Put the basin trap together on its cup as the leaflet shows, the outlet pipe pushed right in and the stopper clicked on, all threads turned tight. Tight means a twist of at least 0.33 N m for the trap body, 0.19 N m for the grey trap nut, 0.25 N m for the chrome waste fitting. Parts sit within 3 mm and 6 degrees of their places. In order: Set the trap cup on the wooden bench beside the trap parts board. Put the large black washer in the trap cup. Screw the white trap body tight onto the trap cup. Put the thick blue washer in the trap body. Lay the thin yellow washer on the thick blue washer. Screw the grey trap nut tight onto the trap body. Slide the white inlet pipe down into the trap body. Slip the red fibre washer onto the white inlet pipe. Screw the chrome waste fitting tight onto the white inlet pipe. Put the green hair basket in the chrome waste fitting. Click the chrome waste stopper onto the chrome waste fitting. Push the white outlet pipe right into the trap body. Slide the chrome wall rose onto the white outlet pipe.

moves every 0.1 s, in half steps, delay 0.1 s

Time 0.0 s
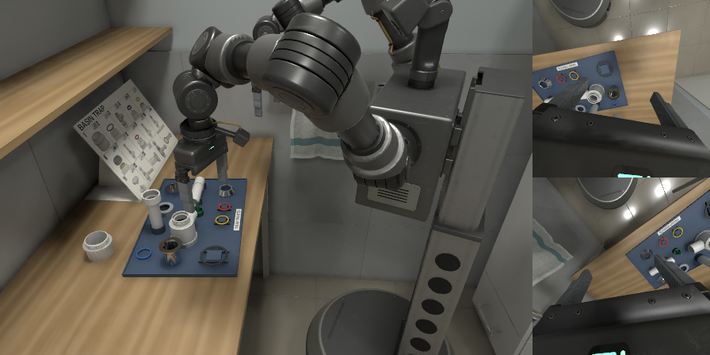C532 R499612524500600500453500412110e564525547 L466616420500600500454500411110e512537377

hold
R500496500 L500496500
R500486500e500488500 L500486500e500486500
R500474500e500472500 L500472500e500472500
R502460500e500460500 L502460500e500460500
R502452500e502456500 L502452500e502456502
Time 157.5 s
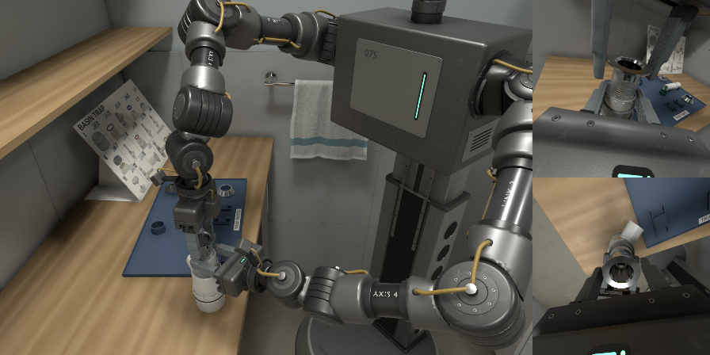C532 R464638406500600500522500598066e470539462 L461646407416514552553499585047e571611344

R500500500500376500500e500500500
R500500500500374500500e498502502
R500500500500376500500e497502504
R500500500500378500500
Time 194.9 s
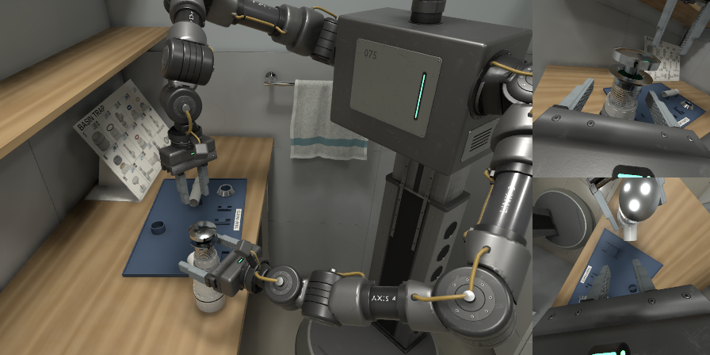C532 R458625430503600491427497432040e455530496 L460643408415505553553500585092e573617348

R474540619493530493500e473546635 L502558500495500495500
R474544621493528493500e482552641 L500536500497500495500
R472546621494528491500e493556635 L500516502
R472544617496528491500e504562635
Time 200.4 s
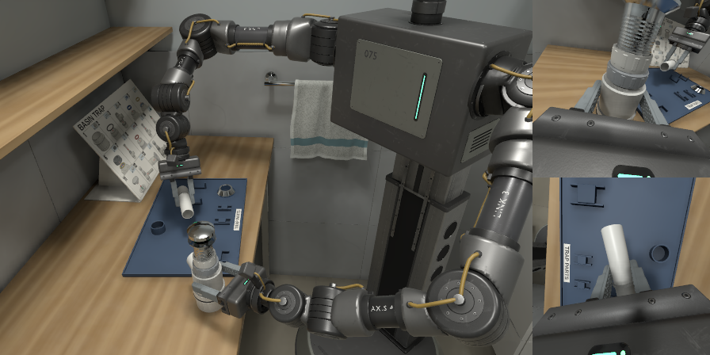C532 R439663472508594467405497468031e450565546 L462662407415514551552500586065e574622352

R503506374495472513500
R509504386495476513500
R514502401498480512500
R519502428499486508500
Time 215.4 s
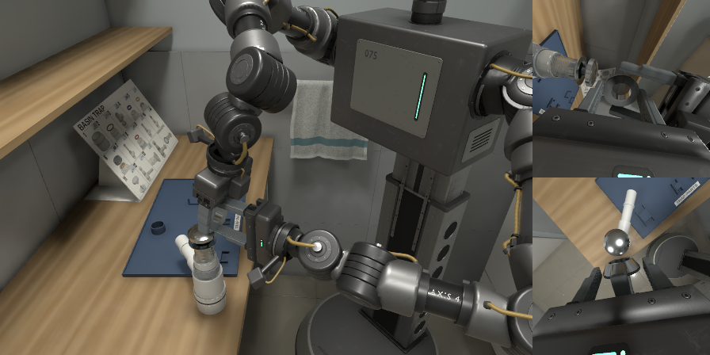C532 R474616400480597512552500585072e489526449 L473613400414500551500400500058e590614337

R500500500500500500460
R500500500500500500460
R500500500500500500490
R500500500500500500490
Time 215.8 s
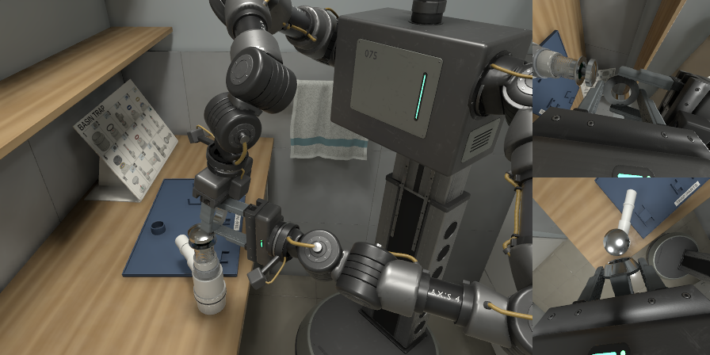C532 R474616400480597513552500585059e489526449 L473613400414500551500400500058e590614337

R500500500500500500490
hold
hold
hold
hold
L500500500500500500534
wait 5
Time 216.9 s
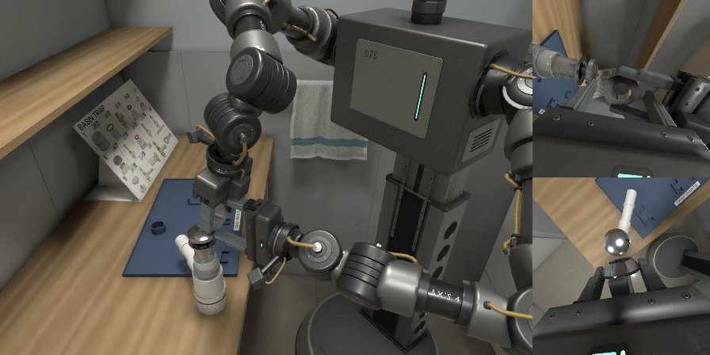C532 R474616400480597513552500585058e489526449 L473613400414500551500400500090e590614337

R490494508500494500500 L513500494498500502500
R470486521501484496500 L536502480493500503500
R452486540502462490500 L541520477471500513500
R440494558505434485500 L523550486442502528500
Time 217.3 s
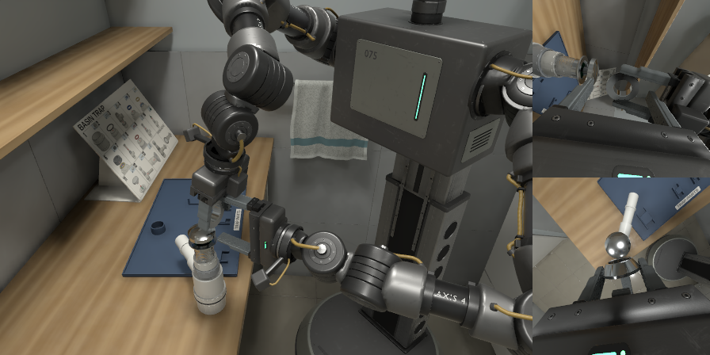C532 R471615401480597512548499588058e487525452 L476614398414500551501400501092e593614336

R436510570503410482500 L493582503417504540500
R435528576502400480500e422496593 L468602517407504544500e466514520
R441544577501398482500e413524598 L454612526404506545500e446520531
R445556577499394484500e412546600 L448618529404508547500e436524539
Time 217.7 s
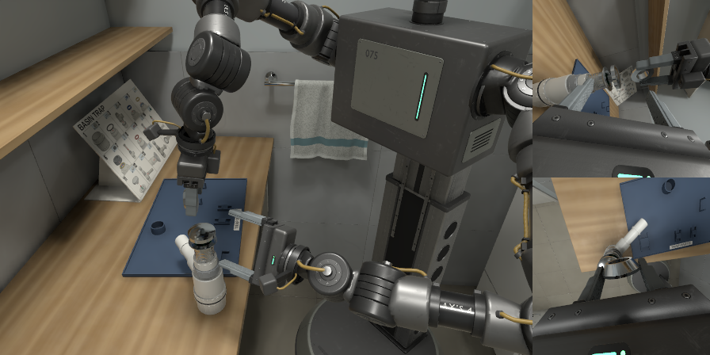C532 R459616414487599505493494600058e473521468 L477628398415505552525416549092e593615337

R447568576496394487500e421556599 L450616527408508544500e433524545
R450576574494394491500e429568599 L455608526417508542500
R452586573489394492500e438578596 L464592520431508534500
R454596571487394494500e449582588 L475570514451506523500
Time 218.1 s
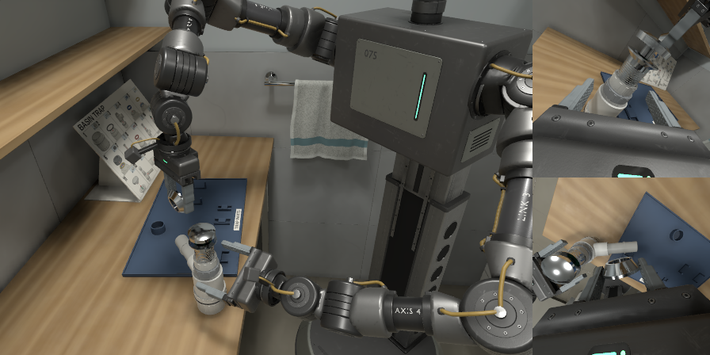C532 R448630430496600496427500568058e457532488 L466651403415511552548473584092e580619346

R457604565484394497500e458588582 L486542508469502513500
R463608558482394501500e469594571 L495518503
R474602544481398503500e477592561 L500504500498500502500
R483590527481406505500e487582538
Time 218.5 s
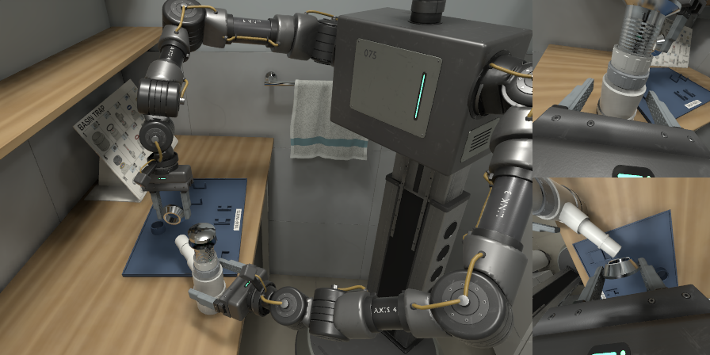C532 R440651443506599486400506501058e448550505 L463661405415514551552500586092e575622351

R497564504483426505500e496552511
R511538486487452504500
R514512478493474503500 L502498498
R511500486
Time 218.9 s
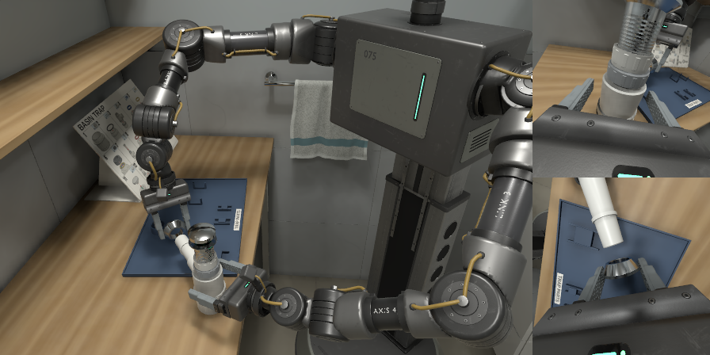C532 R438665446513597480413501450058e447562509 L463662405415514551552500586092e575622351

hold
hold
hold
hold
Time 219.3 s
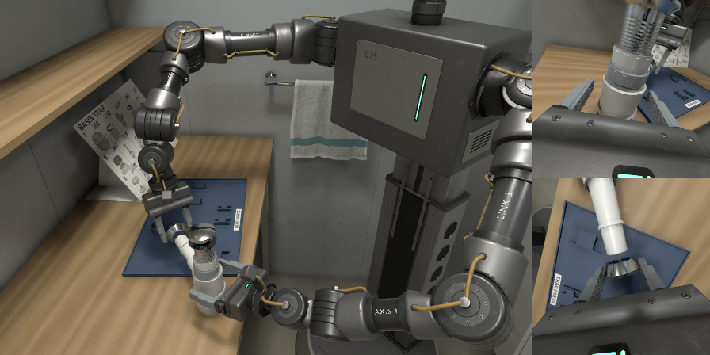C532 R439665444513597480416500446058e447562507 L463661405415514551552500586092e575622351

hold
R500498498500498500500
hold
hold
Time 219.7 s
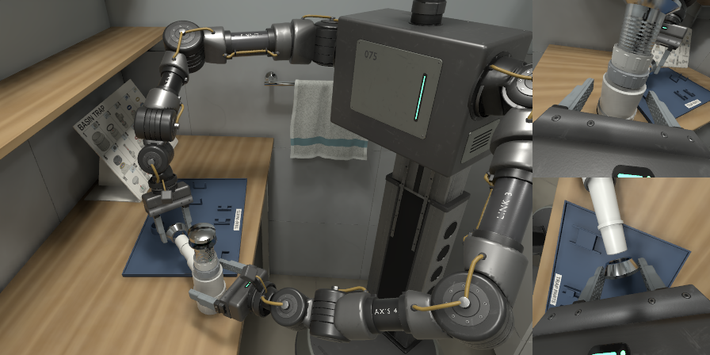C532 R439665444513597480416500446058e447562507 L463661405415514551552500586092e575622351

hold
L500500500500500500460
L500500502500500500460
L500500502500500500460
L500500500500500500460
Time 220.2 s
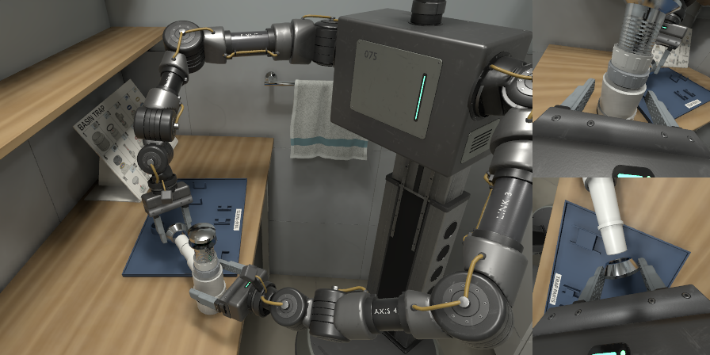C532 R439665444513597480416500446058e447562507 L463662405415514551552500586088e575622351

L500500500500500500460
L502500500500500500490
L502500500500500500490
L500500500500500500490
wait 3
R500498498
R501496494496500497500
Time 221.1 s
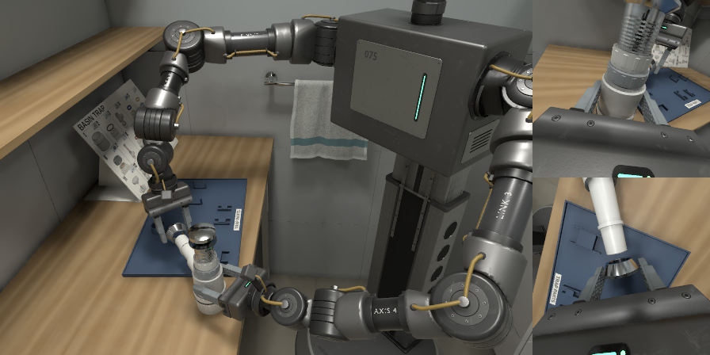C532 R439665444513597480416500446058e447562507 L463662406415514551552500586065e575622351

R504496491
R506498491
R506498489
R508500489
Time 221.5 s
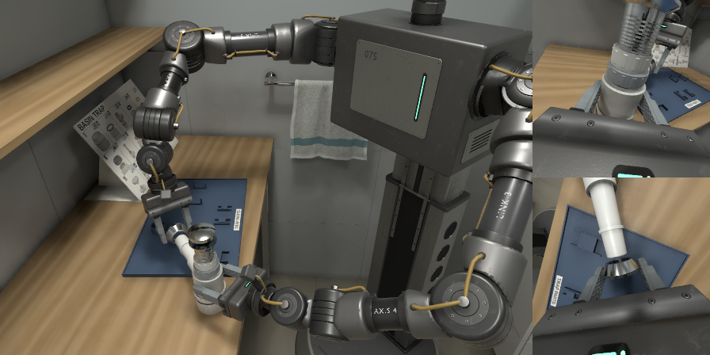C532 R440664442514597478416500446058e447562507 L463662406415514551552500586065e575622351

R508500491
R508500491
R508498487
R509498483
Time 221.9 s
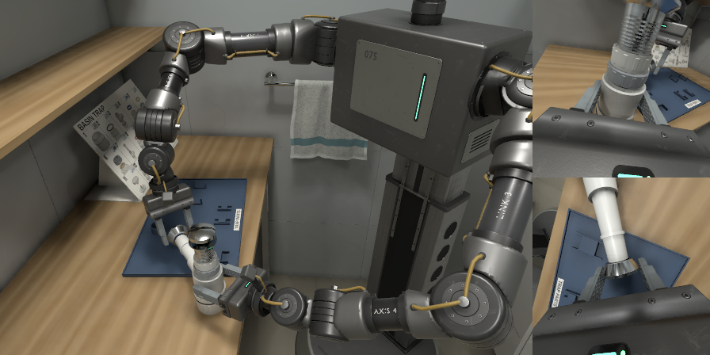C532 R441664441514597479416500446058e447562506 L463662405415514551552500586065e575622351

R500500500 L500500500
hold
hold
hold
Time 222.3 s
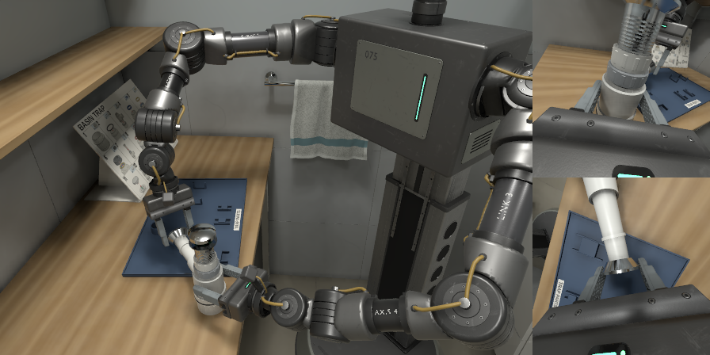C532 R441664440514597478416500446058e447562506 L463662405415514551552500586065e575622351

hold
hold
R498500502
R495500507
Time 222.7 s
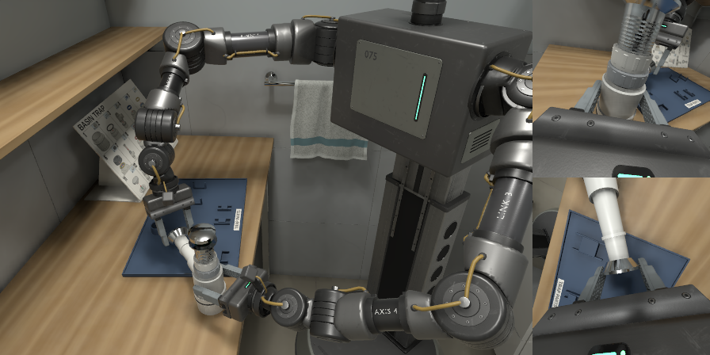C532 R441664440514597478416500446058e447562506 L463662405415514551552500586065e575622351

R492500509
R492500509498502500500
R495500507
R497500508
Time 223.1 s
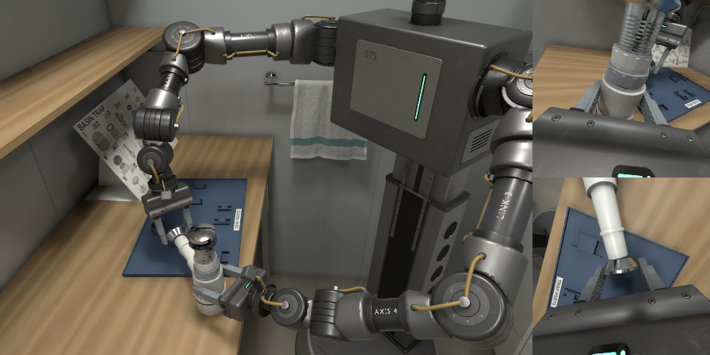C532 R440665442514596478416500446058e447562507 L463662405415514551552500586065e575622351

hold
hold
hold
hold
R502498498
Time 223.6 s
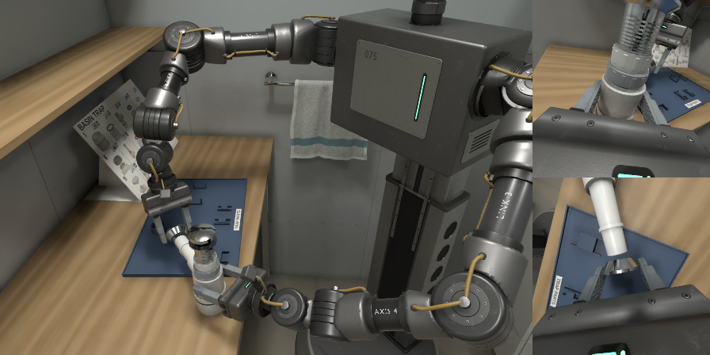C532 R440665443514596477416500446058e447563508 L463662405415514551552500586065e575622351

R503498492500498500500
R506498491
R506500489500498498500
R505500493
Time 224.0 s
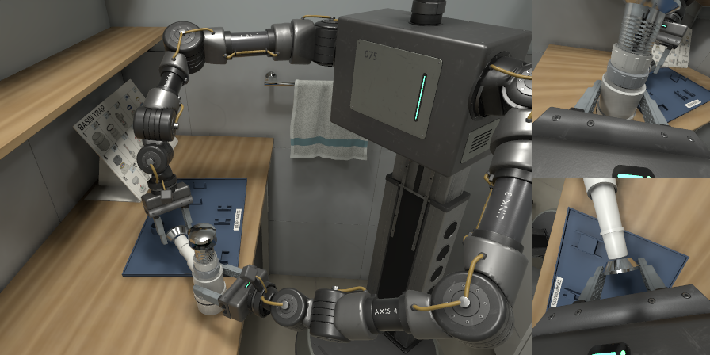C532 R440664441515596478416500445058e447562507 L463662405415514551552500586065e575622351

R503500494
R503500496
R502502498498500500500
R502504498496500499500
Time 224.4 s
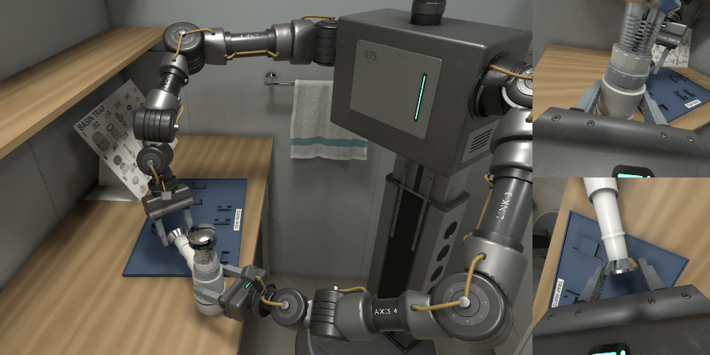C532 R441664440515596478416501445058e447563506 L463662405415514551552500586065e575622351

R502506500494500497500
R500504498493500495500
R500504498489500492500
R503502496487500492500
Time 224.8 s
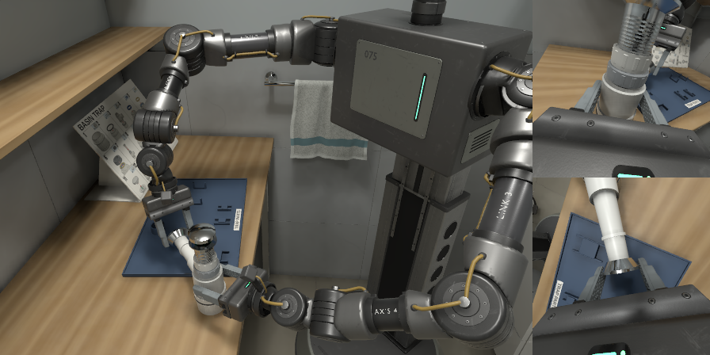C532 R441665440517595474416500445058e447564508 L463662405415514551552500586065e575622351

R503502496485500491500
R503502494485500491500
R503502494485500491500
R505502493487500492500
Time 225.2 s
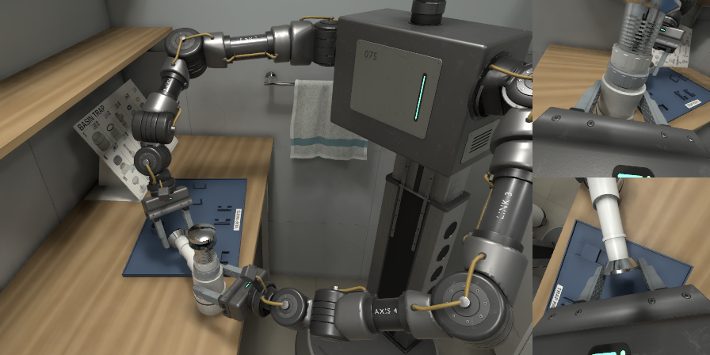C532 R442666439523591465416500445058e446567513 L463662405415514551552500586065e575622351

R506500491489500494500
R508498487492500497500
R508498489496500497500
R508498489
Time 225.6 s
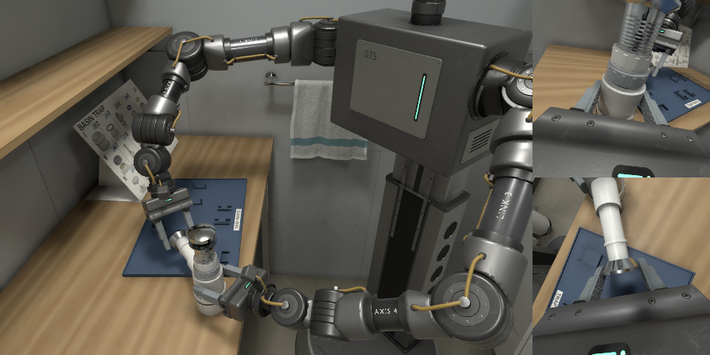C532 R443666437527587458417500445058e446570515 L463662405415514551552500586065e575622351

R506498489
R506498489
R506500489
R508500489
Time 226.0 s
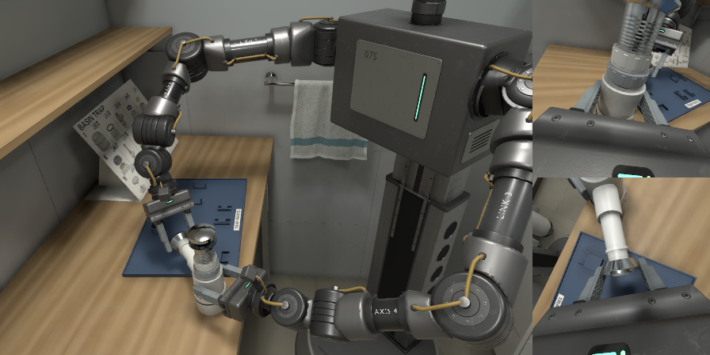C532 R444665435528586458417500445058e446570514 L463662405415514551552500586065e575622351

R508498489
R508498491
R506498491
R506500491
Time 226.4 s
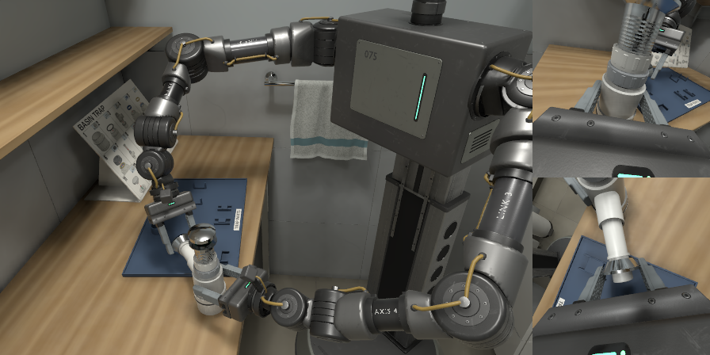C532 R446665433528586458417500445058e446571513 L463662405415514551552500586065e575622351

R506498489
R506498491
R500500500 L500500500
hold
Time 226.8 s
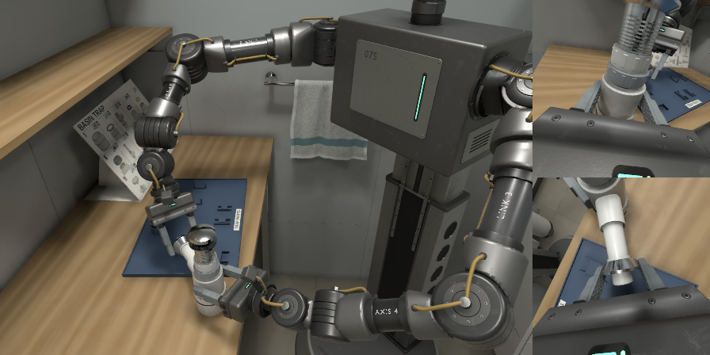C532 R447665432528587459417500445058e447571511 L463662405415514551551500586065e575622350

hold
hold
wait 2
R500498500500500500526 L500500500500500500532
hold
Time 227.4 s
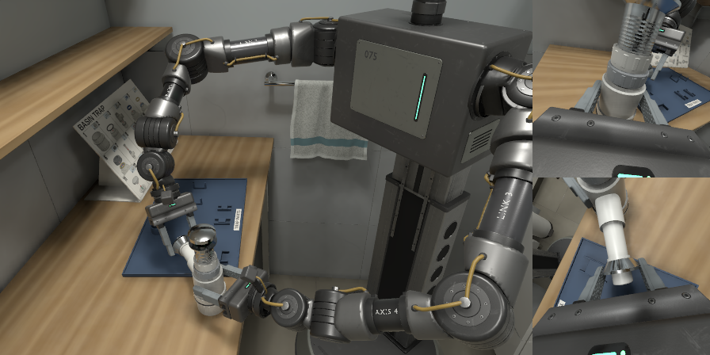C532 R446665432528586458417500445058e447571512 L463662405415514551552500586065e575622350

hold
hold
R500500500
hold
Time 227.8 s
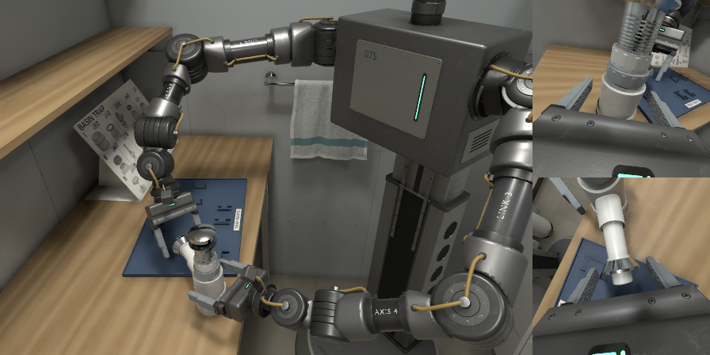C532 R446665432528586458417500445084e447571512 L463662405415514551552500586097e575622351

hold
R495486507 L516496493
R486462520 L539492479
R477442538 L559478464
R469436555 L571458458
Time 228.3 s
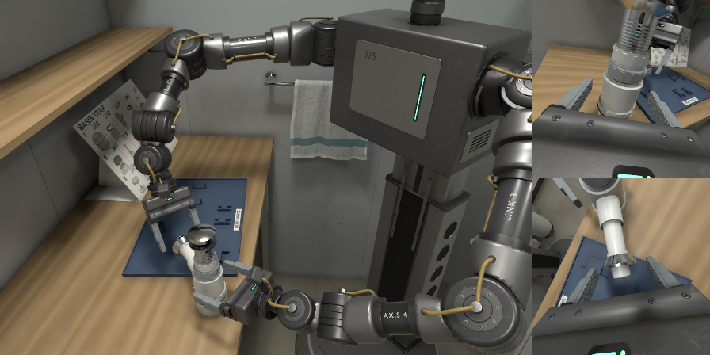C532 R445662434528586458416500445084e446568514 L466661403415514551552500586097e578621348

R465446557 L561448465
R469462547 L541452477
R480480529 L518468489
R490492512 L505486495
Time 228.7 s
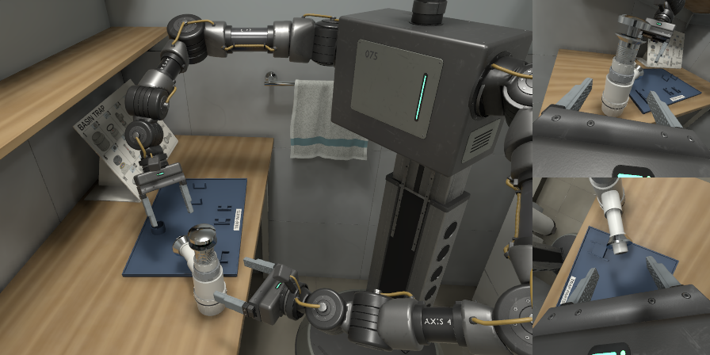C532 R438651445528586458416500445084e446561524 L479651396415514551551500586097e590615338

hold
hold
hold
hold
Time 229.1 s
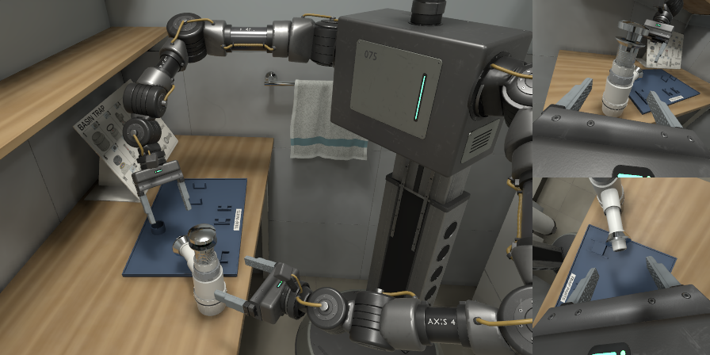C532 R437650446528586458417500445084e446560525 L479650395415514551552500586097e591614337

hold
hold
hold
hold
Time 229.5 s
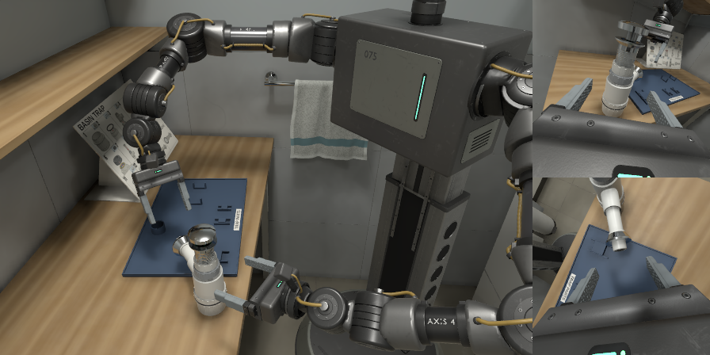C532 R437650446528586458417500445084e446560525 L479650395415514551552500586097e591614337

hold
hold
hold
